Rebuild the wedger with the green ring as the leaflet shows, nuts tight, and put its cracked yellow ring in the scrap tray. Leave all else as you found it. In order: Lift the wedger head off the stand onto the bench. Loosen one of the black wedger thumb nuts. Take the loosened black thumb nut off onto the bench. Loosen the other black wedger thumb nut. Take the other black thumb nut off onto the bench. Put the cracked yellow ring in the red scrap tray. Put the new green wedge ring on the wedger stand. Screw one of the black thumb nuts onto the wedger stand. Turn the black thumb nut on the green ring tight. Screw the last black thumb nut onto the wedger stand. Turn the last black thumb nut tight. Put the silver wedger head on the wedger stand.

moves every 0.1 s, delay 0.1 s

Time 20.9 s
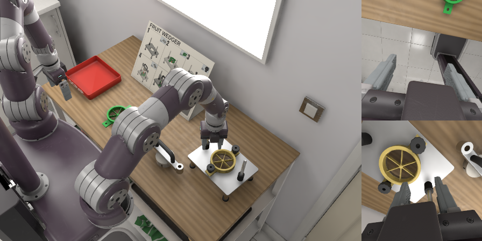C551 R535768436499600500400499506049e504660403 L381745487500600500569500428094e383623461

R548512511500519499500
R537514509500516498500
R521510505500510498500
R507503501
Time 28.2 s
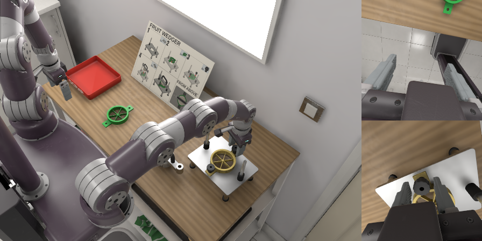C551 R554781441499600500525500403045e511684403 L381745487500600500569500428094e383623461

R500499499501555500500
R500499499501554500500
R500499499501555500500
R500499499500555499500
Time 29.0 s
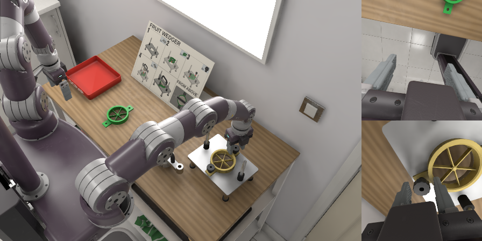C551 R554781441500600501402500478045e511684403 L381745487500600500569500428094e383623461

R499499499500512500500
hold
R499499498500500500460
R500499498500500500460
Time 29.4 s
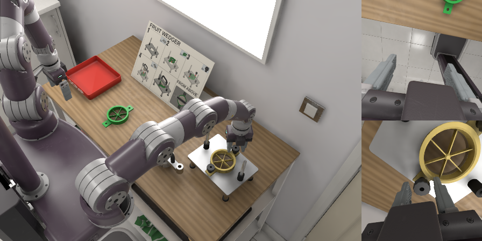C551 R554781441500600500400500497030e511684403 L381745487500600500569500428094e383623461

R500499499500500500470
hold
hold
hold
R499499499500478500500
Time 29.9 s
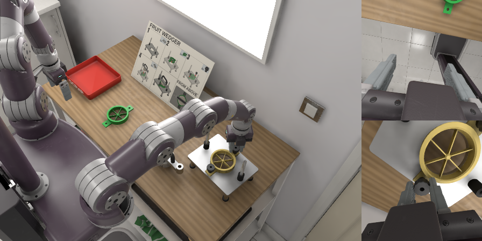C551 R554781441500600500400500497030e511684403 L381745487500600500569500428094e383623461

R499499499500455500500
R499499499500446500500
R499499499500446500500
R499499498500445500500
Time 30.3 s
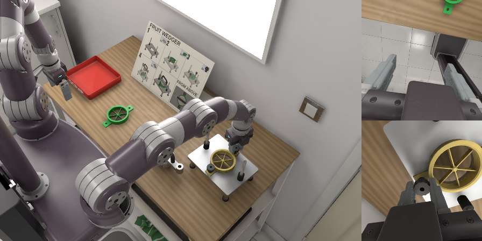C551 R554781441500600501425500434030e511684403 L381745487500600500569500428094e383623461

R499499498500444500500
R499499498499445500500
R499499498499446500500
R499499498499445500500
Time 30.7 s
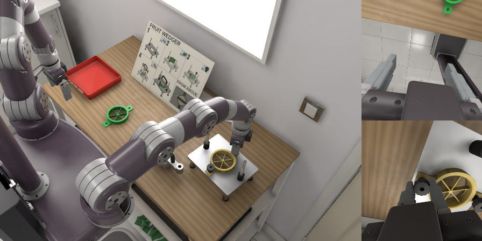C551 R554780441499600501496501400030e511684403 L381745487500600500569500428094e383623461

R499499498499445500500
R499499498499444500500
R499499498499445500500
R499499498499445499500
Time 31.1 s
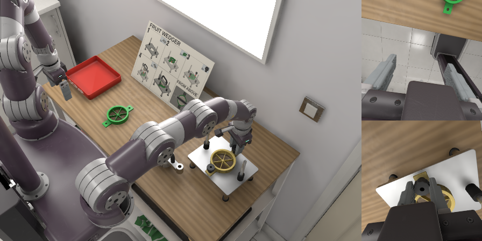C551 R554780441499600500562501421030e511685403 L381746487500600500569500428094e383623461

R499499497499445499500
R499499497499445499500
R499499497499445499500
R499499497499445499500
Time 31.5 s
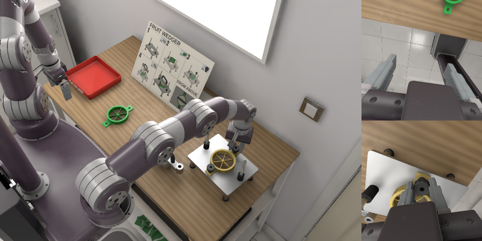C551 R554780442499600500599501489030e511684403 L381746487500600500569500428094e383623461

R499499497499446499500
R500499497499445499500
R500499497499445499500
R500499498500445499500
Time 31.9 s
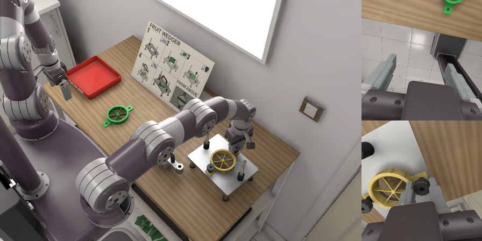C551 R554780441499600500577501563030e510684403 L381746487500600500569500428094e383623461

R500499498500445499500
R500499498500445499500
R500499498500445499500
R500499498500445499500
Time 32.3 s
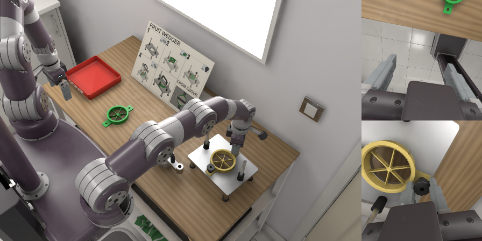C551 R554780441500600500508500600030e510684403 L381746487500600500569500428094e383623461

R500499498500449499514
R500499498500467499500
R500499499500487499500
R500499499
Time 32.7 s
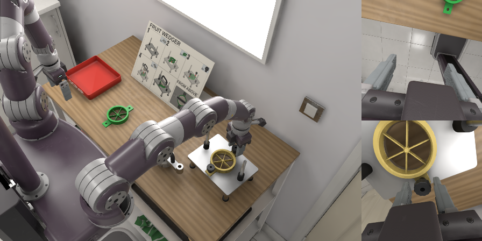C551 R554780441501600500452500588044e510684403 L381745487500600500569500428094e383623461

hold
hold
R500499499500523500500
R499499499500545500500
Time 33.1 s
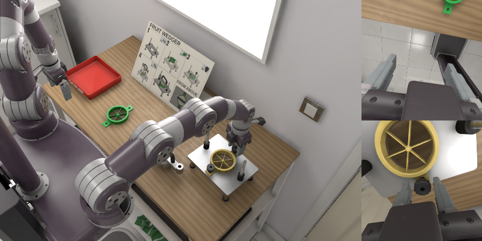C551 R554780441501600500461501592044e510684403 L381745487500600500569500428094e383623461

R499499499501555500500
R499499499501554500500
R500499498500555500500e502500501
R500499498500555500500
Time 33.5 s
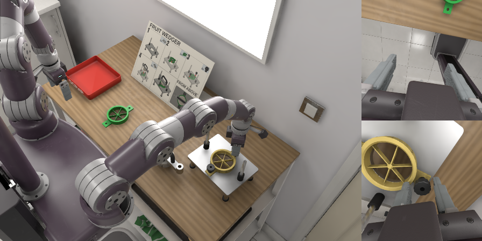C551 R554780441500600499548501588044e510684403 L381745487500600500569500428094e383623461

R499499498500555500500
R499499499501555500500
R500499499501554500500
R500499499500555500500
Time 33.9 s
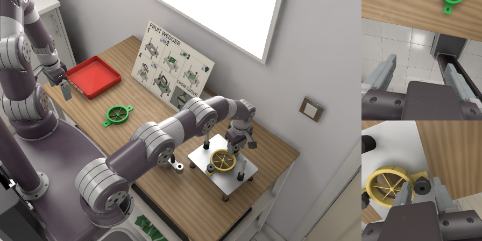C551 R554780441500600500593500537044e511683403 L381745487500600500569500428094e383623461

R499499499500555500500
R499499499500555500500
R499499498500555500500
R499499498500555500500
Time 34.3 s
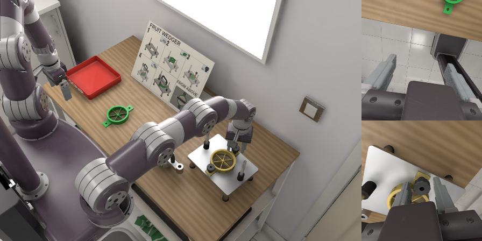C551 R554780441499600499586500449044e511684403 L381745487500600500569500428094e383623461

R499499499501554500500
R499499499501554500500
R500499499501555500500
R500499499500555500500
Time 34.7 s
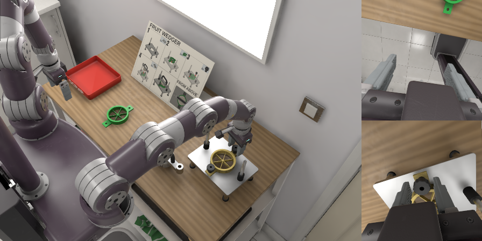C551 R554780441499600500534500406044e511684403 L381745487500600500569500428094e383623461

R500499499500555500500
R499499499501554500500
R499499499501555500500
R499499498500555500500
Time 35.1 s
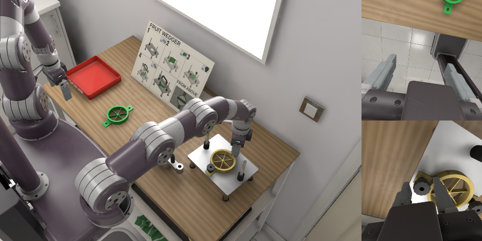C551 R554780441499600501456500410044e511684403 L381745487500600500569500428094e383623461

R500499498500554500500
R500499499500554499500
R500499499501555499500
R499499499501551500500
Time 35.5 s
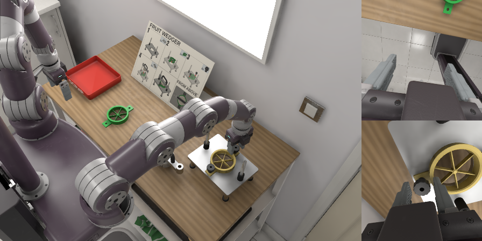C551 R554780441500600501403500477044e511683403 L381745487500600500569500428094e383623461

R499499499500533500500
R500499499500513500500
R500499499
R500499499500500500460
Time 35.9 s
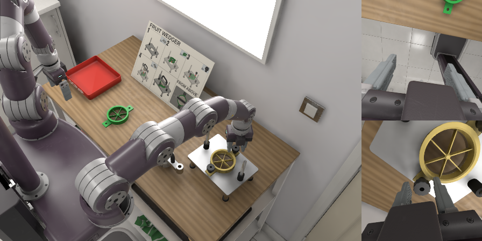C551 R554780441500600501400500498044e511683403 L381745487500600500569500428094e383623461

R499499499500499500460
R500499499500499500469
hold
hold
hold
